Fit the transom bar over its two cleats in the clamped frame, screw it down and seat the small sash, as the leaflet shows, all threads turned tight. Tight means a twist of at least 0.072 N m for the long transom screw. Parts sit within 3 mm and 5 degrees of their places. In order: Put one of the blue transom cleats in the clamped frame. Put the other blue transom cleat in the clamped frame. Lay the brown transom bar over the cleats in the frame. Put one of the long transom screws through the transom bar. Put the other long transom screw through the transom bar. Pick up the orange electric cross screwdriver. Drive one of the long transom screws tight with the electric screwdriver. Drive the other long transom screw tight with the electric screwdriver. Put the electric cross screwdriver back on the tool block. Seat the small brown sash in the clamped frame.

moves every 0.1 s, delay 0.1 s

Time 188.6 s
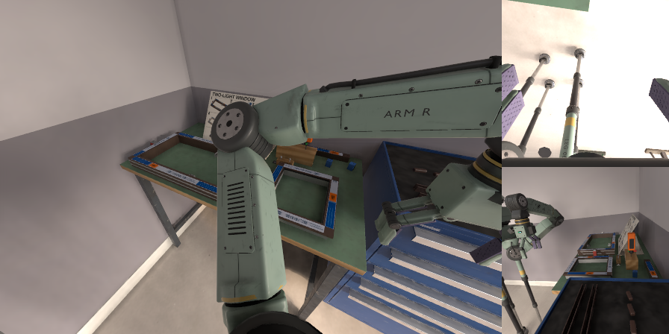C538 R575566281500600500594500466120e498534319

hold
B503498505
B512492516
B525484532
B537478546
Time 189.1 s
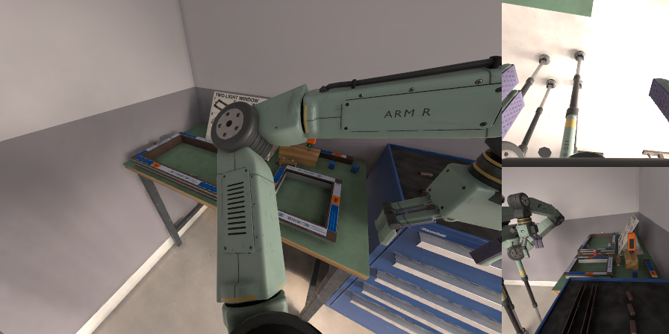C538 R575566281500600500594500466120e499534319

B545473558
B550471565
B552470567
B551470566
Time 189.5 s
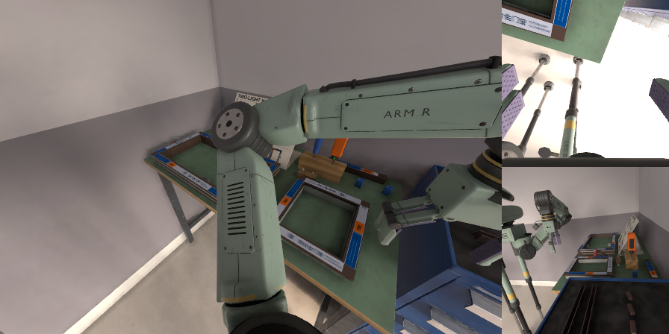C538 R575566281500600500594500466120e499534317

B546473559
B538477550
B528483536
B515491520
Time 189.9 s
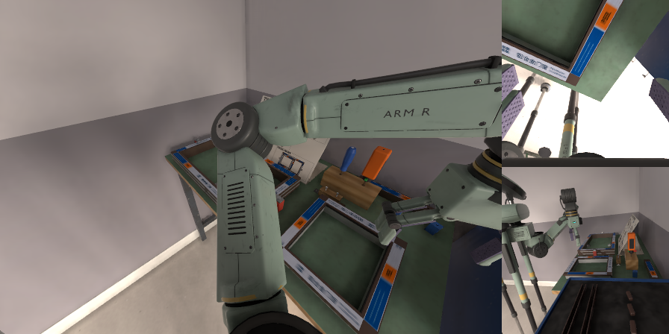C538 R575566281500600500594500466120e498534318

hold
hold
hold
hold
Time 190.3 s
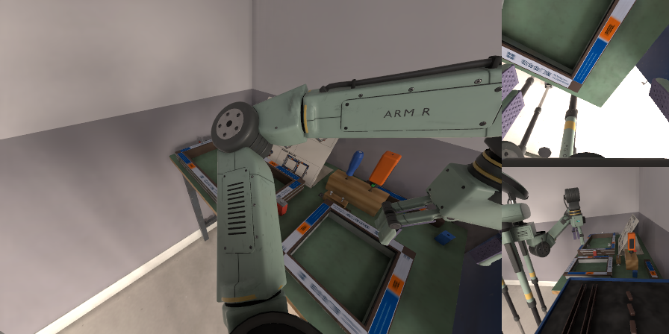C538 R575566281500600500594500466120e498534319

hold
hold
R506504505500502500460
R513509512500505500460
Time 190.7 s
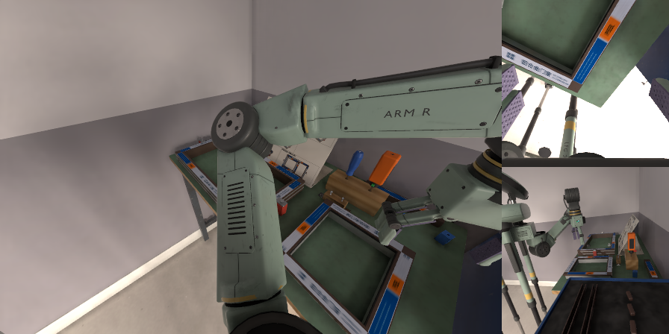C538 R575566281500600500594500466120e498534319

R521514519500507500460
R527518524500509500460
R532521528500511500460
R534523530500512499460
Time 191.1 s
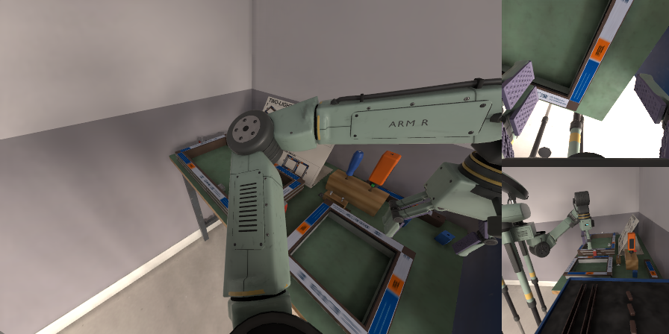C538 R585573290500600500589500455093e505539322

R534524531501513499460e522518507
R534523531501513499463e523516505
R535523531501512499500e524517504
R535523531501512499500e525516502
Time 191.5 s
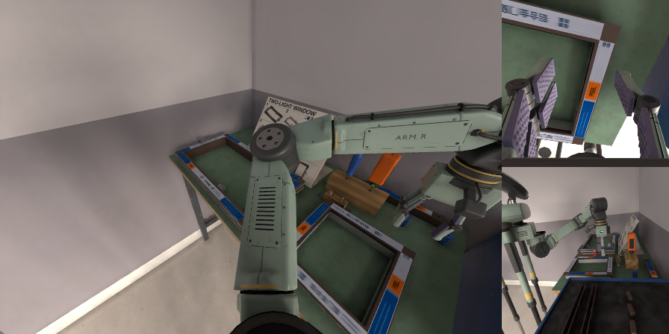C538 R602584305500600499578500437051e518549325

R535524531501512499500e526516501
R535523531501512499500e528514499
R535523531501513499500e526515498
R535523531501513499500e528514496
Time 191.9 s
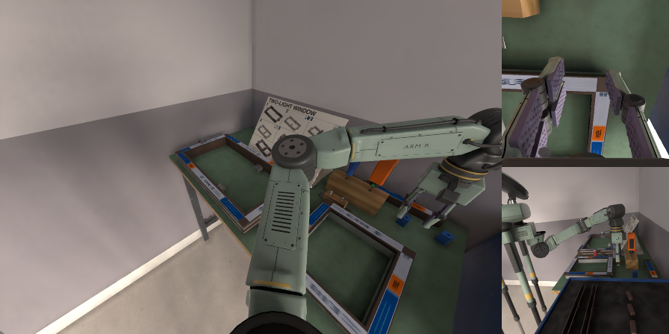C538 R617594319499600499565500424042e530556325

R530520527501511499500e526511495
R526517524501509499500e523508494
R519512517501506499500
R512507510501504499500
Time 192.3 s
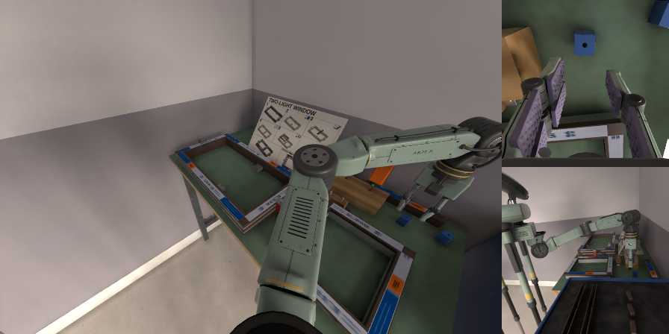C538 R628602329499600499554500416042e540559322

R505503505
R501501502
hold
hold
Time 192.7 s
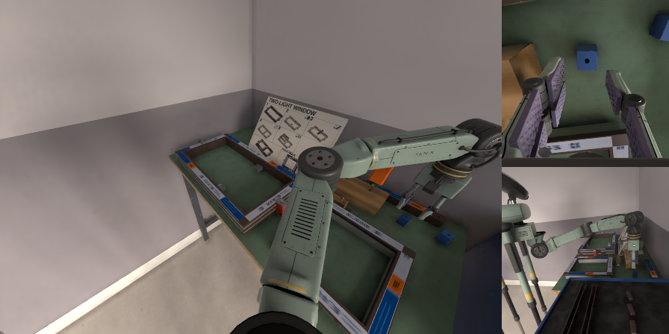C538 R630603330500600500552500415042e541560322

R501508499500501500500
R501517499
R500523499500501500500
R499523500
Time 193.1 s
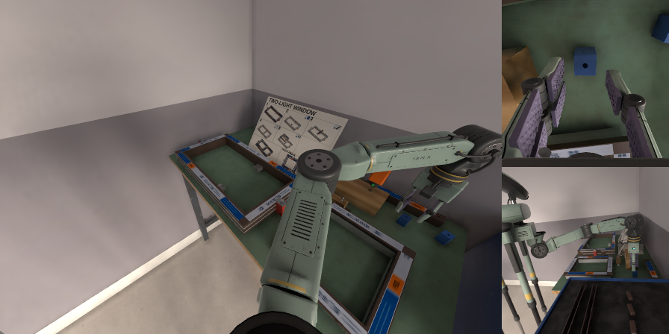C538 R630609330500600500551500414042e541563323

R500519500
R500514500
R500508500
hold
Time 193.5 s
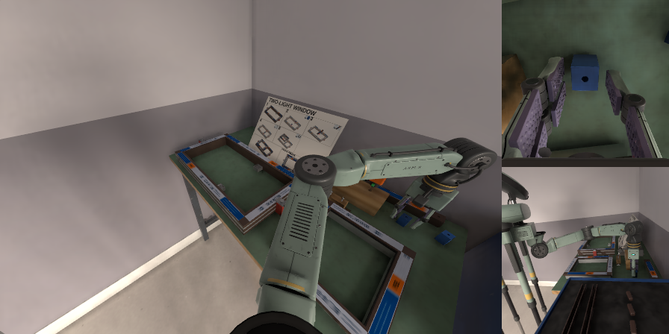C538 R630615330500600500551500414042e540567324

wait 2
R500499500500500500460
R500499500500500500460
R500500500500500500460
R500500500500500500463
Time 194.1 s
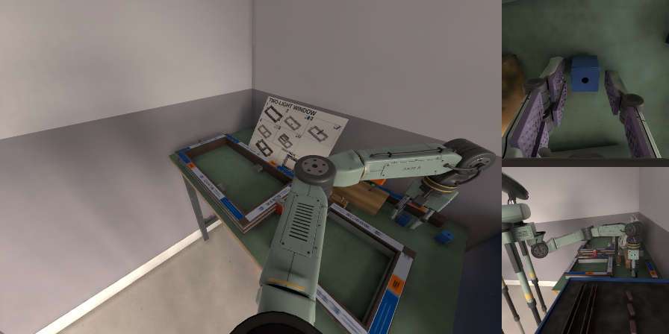C538 R630615330500600500551500414033e541567324

hold
hold
hold
hold
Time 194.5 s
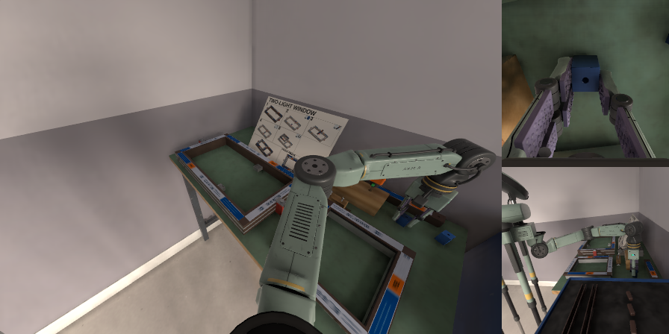C538 R630615330500600500551500414024e541567324

hold
hold
R498487500e500489499
R494473499
R482466496
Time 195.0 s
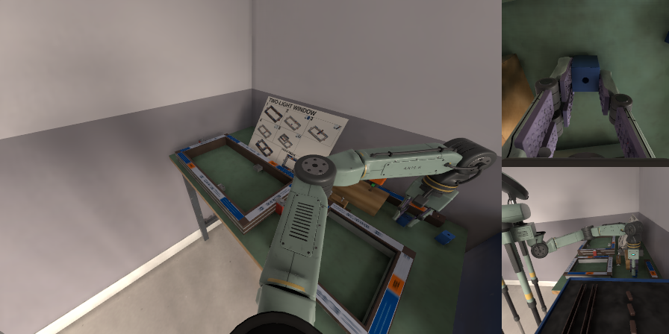C538 R629611329500600500551500414024e540563324

R469466492
R460466492499499500500e464481507
R458467491e460472503
R456467491499499501500e459470500
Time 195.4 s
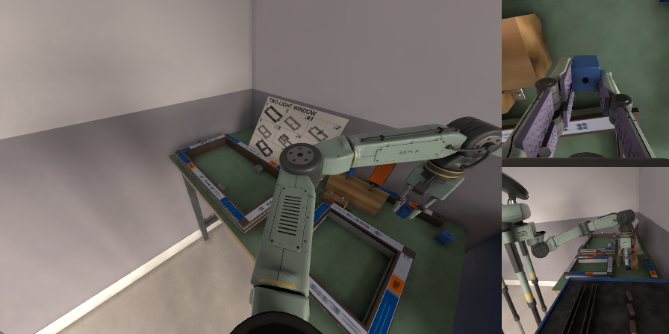C538 R616597326501600500552500415024e525555326

R456469493499498501500e461478499
R454473499e460487499
R452478506499499501500e458491498
R450484513499498501500
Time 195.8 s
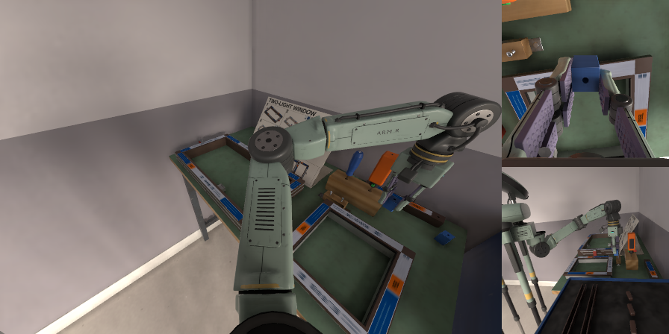C538 R596584325501600500553500415024e506548325

R451490519
R452496525500498501500e457502495
R453499528500498501500e456492489
R454500528500498501500e459493487
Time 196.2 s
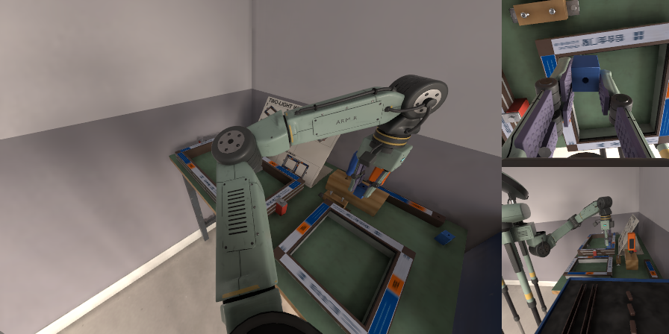C538 R575581334501600500556500417024e488547323

R454500528500498500500e463501489
R455500530500498500500e467507491
R455501531e471505490
R457505532500498501500e474495486
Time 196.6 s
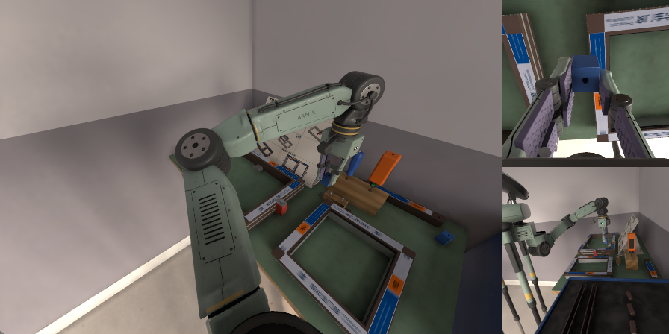C538 R556581346501600500558499419024e473549318

R459507535e478495487
R464509537501498500500e485503494
R466512540501498500500e489510498
R469515541e495511501
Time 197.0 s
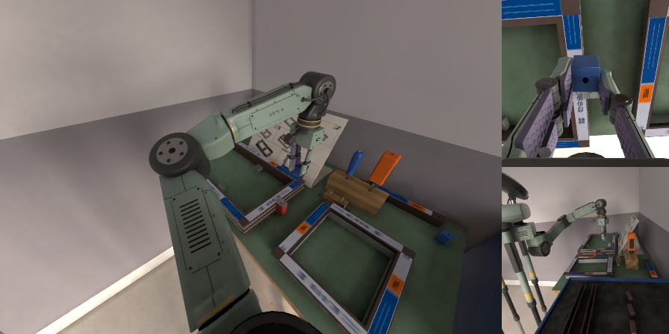C538 R539584362501600499560499420024e465550315

R470516542500498500500e499511503
R471517543e502511505
R472517543501498501500e505510506
R472516542e508509507
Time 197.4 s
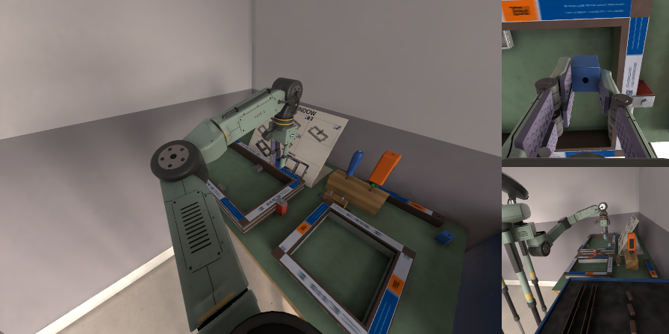C538 R525591380501600498562498422024e466554317

R472516541501498500500e510508507
R474516540
R476514537502499501500
R482511529502499501500
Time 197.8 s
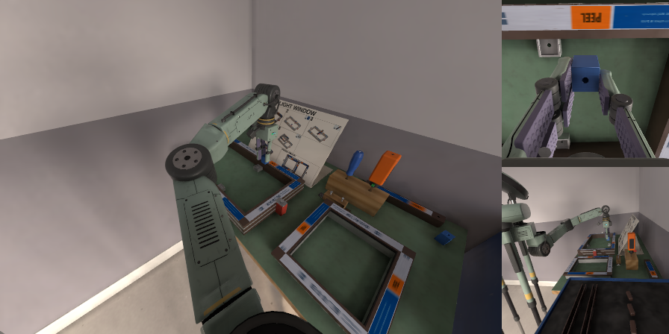C538 R515597395501600498564498423024e470557320

R489507519
R495503510
R500501503
hold
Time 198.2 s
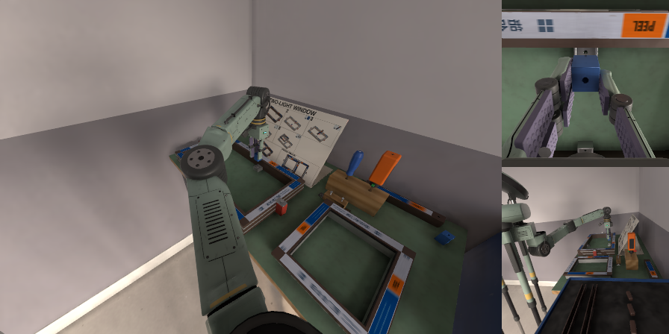C538 R509601404501600499565499424024e475559323

hold
R500504499
R500510499
R500516500
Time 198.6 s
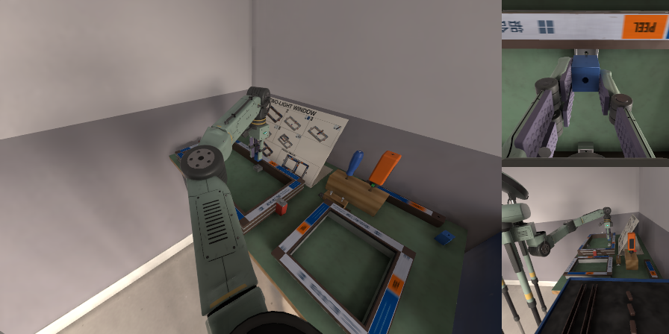C538 R509602404500600500565500424024e474560323

R500520500
R500518500
R500514500e497504500
R500511500
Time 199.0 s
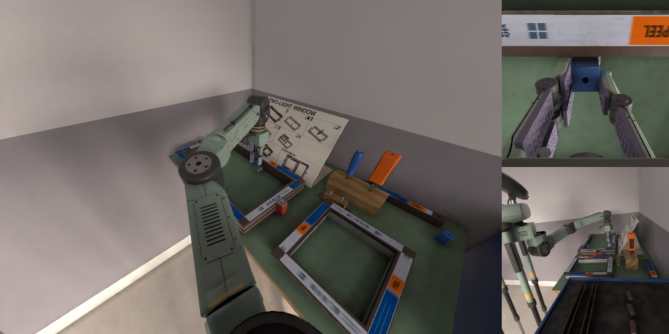C538 R509609404500600500564500424024e473564323

R500508500
R500505500
hold
hold
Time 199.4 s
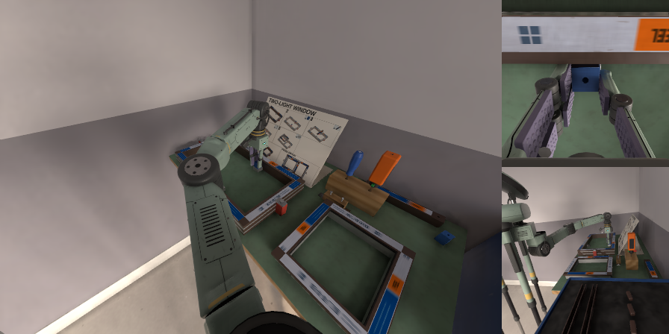C538 R509612404500600500565500424024e472565323

R500500500500500501514
hold
hold
hold
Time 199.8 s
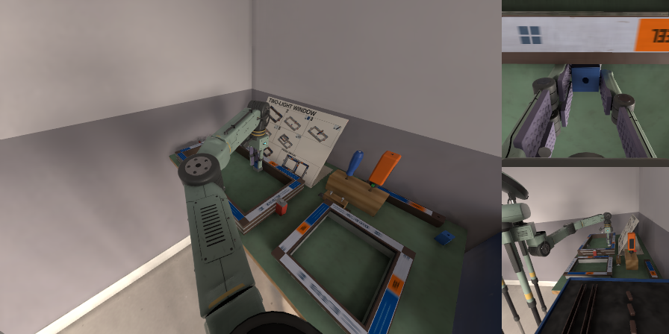C538 R509612404500600500565500424034e472565323

hold
hold
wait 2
R500487500500500500504
R502474498
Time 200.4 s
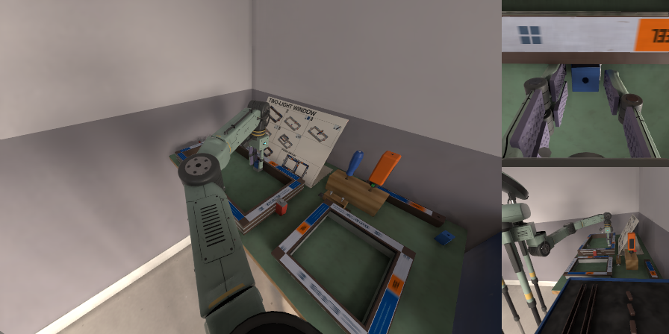C538 R509612404499600500565500424038e472565323

R513469488
R525472477500501500500e497484496
R534478470500503500500e495487495
R537483467499503499500e496491496
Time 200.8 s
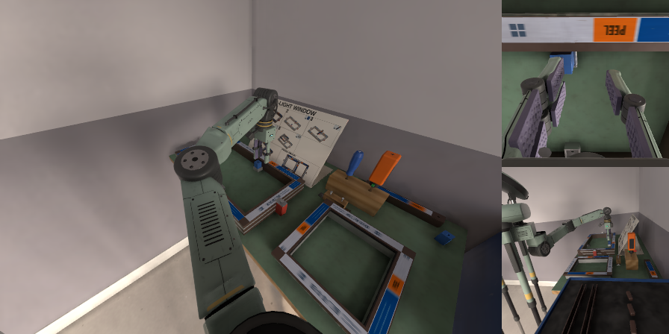C538 R516599397499600500564501423042e472559321

R539486465499503499500e499492498
R540486464499503500500e502491498
R540485464499503500500e506491500
R540485465499503500500e508491500
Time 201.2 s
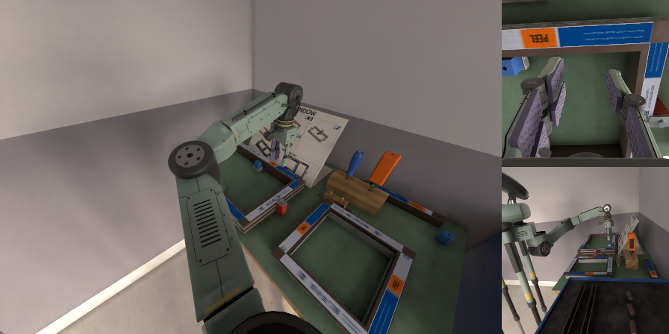C538 R535592380499600500560501420042e472554320

R540486465499502499500e511491502
R540487465499502499500e513491502
R540488465499503500500e516491503
R542489465499503500500e520491504
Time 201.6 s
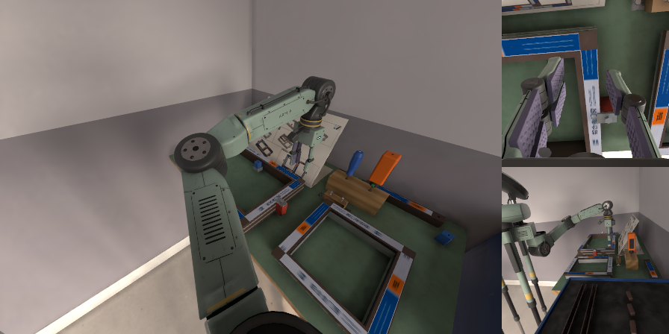C538 R550587367500600500557500418042e476550320

R543491467499503500500e523492505
R543493469500503499500e526493505
R545496470500503499500e529494505
R546498471499503500500e533495505
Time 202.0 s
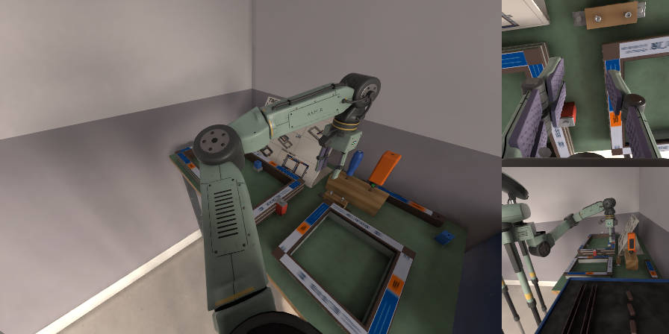C538 R568583353500600500553500415042e486546322

R546499471499503500500e535496505
R545500472500503499500e535497503
R546500472500503499500e537497501
R547500471500503500500e541498500
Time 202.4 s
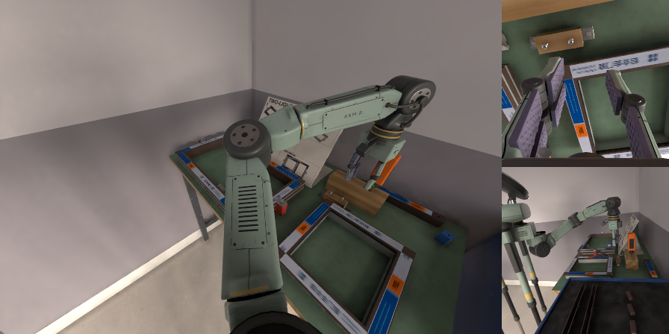C538 R591583339500600500549500413042e505544324

R546500472500503500500e541497498
R546501473500503499500e541498496
R547504474500503499500e543501494
R548507476500502499500e544503492
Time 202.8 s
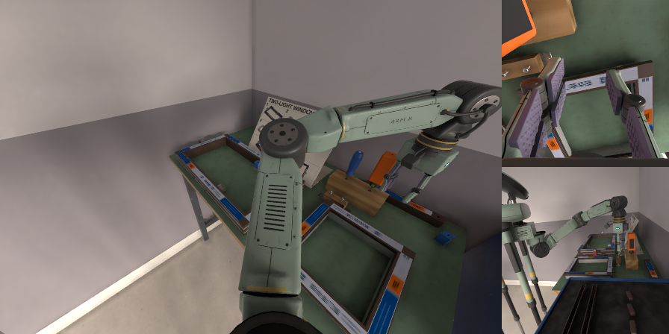C538 R609583328500600500545500411042e519543323

R548512479500502499500e544506490
R548517483500503499500e545510489
R547522487500503499500e544514488
R547525490501503499500e543514485
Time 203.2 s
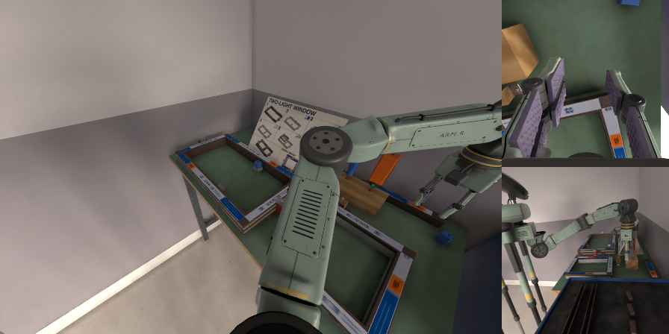C538 R632590319500600499542499409042e544547317

R545527492501502499500e542516483
R542526494500502499500e540515481
R533521496
R524515497501501499500
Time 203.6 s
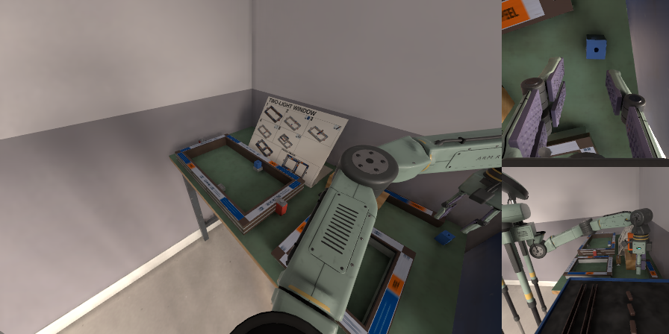C538 R648600316499600499539499408042e558553311

R512508499
hold
hold
R500500501
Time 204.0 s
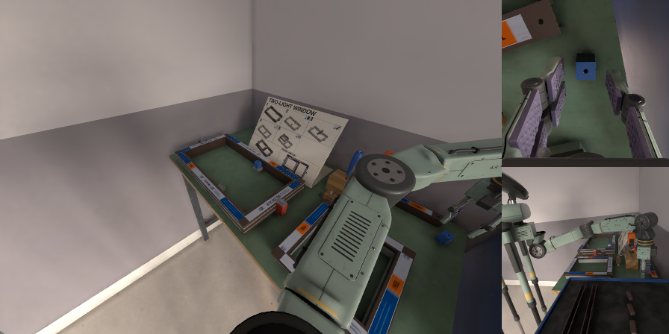C538 R653603316500600500539500408042e564555307

R500502501
R500508500500501500500
R499516499
R499522499
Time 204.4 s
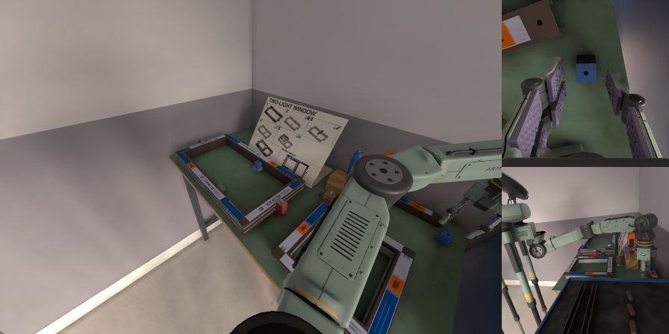C538 R653606315500600500538500407042e564557308

R499524500
R500519500
R500514499
R500507500
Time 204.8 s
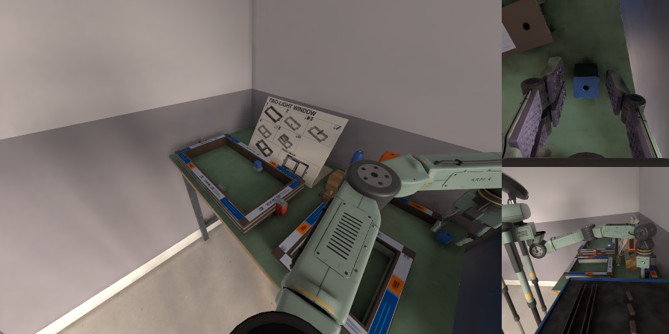C538 R653615315500600500538500407042e563561310

hold
hold
hold
R500500500500500500460
R500500500500500500460
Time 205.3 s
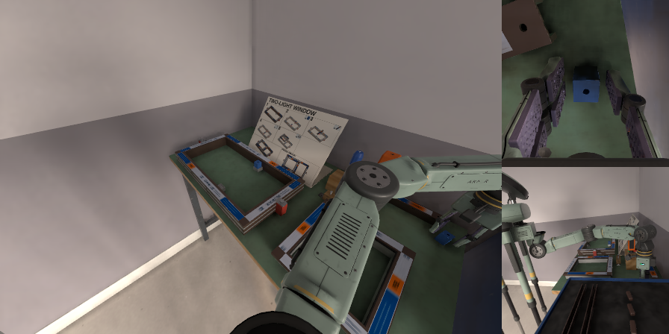C538 R653615315500600500538500407042e563562310

R500500500500500500460
R500500500500500500464
hold
hold
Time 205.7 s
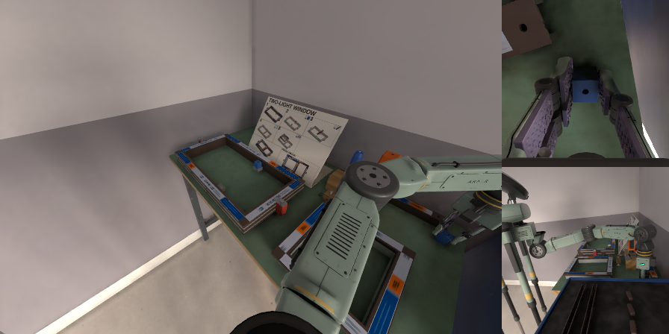C538 R653615315500600500538500407025e563562310

hold
hold
hold
hold
R497487500e499489499
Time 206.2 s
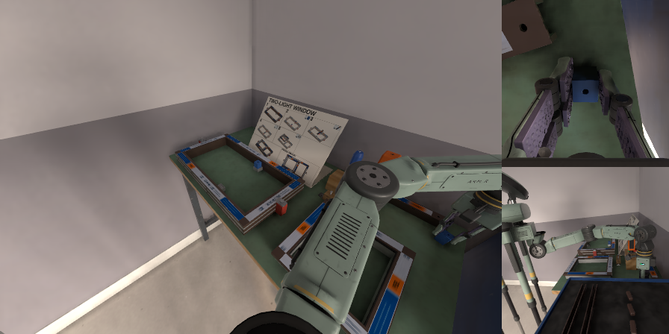C538 R653615315500600500538500407024e563562310

R492475501
R475473504500499500500
R457481506500498500500
R447484508499497500500e448488527
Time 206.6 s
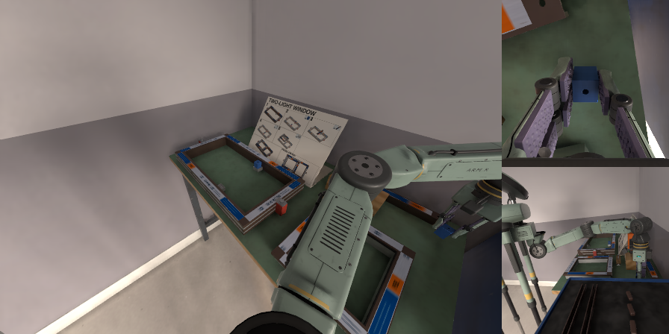C538 R645606316501600500539500408024e558557312

R446486507499497501500e448486521
R447487507499498501500e451487516
R445488507499498501500e448490514
R444487508499497501500e448493511
